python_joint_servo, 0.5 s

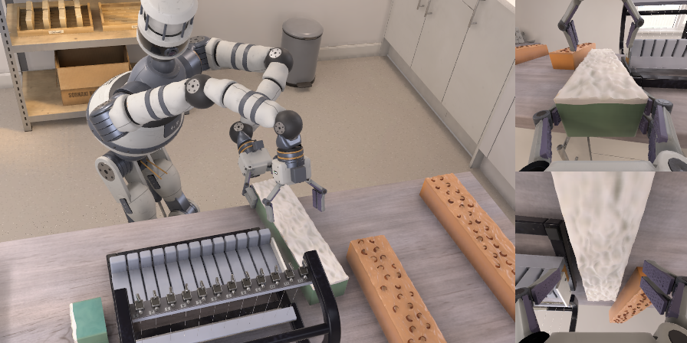R joints 145 -20 -43 46 33 -70 28, 620 -239 96, 34 -27 -90, 62 78 0, 120. L joints 125 7 66 105 7 53 112, 515 -155 33, 77 -60 -21, -61 -79 0, 93. Torso joints 394. Camera 940 -1184 1122, -31 67 -67, 87 48 8
right.servo_j([2.537, -0.351, -0.748, 0.798, 0.572, -1.221, 0.481])
right.gripper.move(0.120)
left.servo_j([2.185, 0.121, 1.152, 1.838, 0.124, 0.930, 1.953])
left.gripper.move(0.093)
torso.move(0.394)

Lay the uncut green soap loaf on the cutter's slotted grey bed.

right.servo_j([2.408, -0.301, -0.734, 0.753, 0.557, -1.115, 0.500])
left.servo_j([2.181, 0.124, 1.152, 1.838, 0.116, 0.924, 1.956])
left.gripper.move(0.083)
